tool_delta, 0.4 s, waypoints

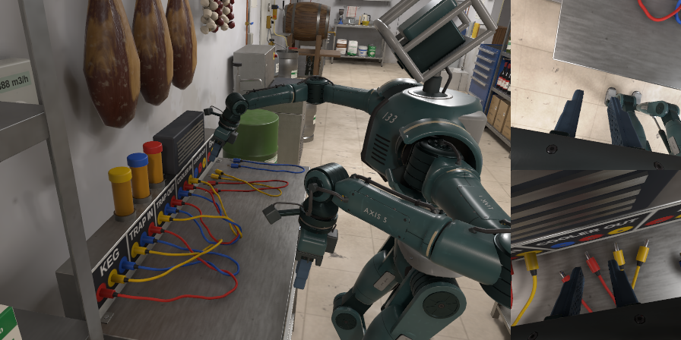R -130 535 1283, -38 92 7, 21 1 98, 32. L 104 505 616, -14 99 3, 18 0 98, 32. Base. Camera 647, 1 42 91, 100 -3 0

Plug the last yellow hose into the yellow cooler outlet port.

R491539542500502500500 L500500500 B500500500
